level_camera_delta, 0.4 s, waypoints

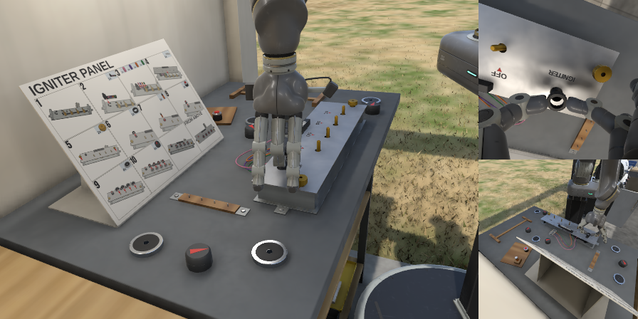R 60 354 687, 0 100 1, -21 1 -98, 24, tips 0 -27 157, 30 110 167, 0 21 160, -30 111 168. Base. Camera 428, -3 46 89, 100 8 0

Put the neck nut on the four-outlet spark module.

R500509501500500501496t500502500i500500500m500498499r500500500
